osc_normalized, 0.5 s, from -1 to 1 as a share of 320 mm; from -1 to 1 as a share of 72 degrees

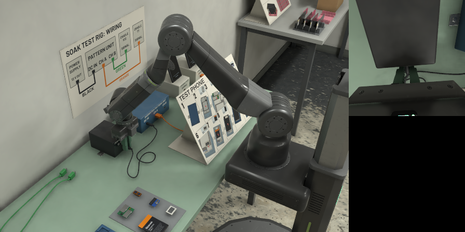R 574 177 40, 0 0 -100, -2 -100 0, 11. Base. Camera -215 1075 1074, 43 -68 -60, -85 -53 -1

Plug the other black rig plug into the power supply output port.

[0.045, 0.000, 0.002, 0.000, 0.000, 0.000, 1.00, 0.000, 0.000, 0.000]
